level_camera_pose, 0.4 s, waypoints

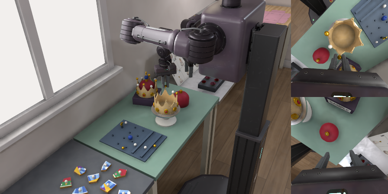R 218 784 1480, 0 100 0, -19 0 98, 66. L 70 768 1315, 0 100 0, -98 0 -19, 14. Base. Camera 966, -3 54 84, 100 5 0
R555696620500600500481500598066 L518692579500600500402500481014 B500500500

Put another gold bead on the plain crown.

L518692579500600499402500481011
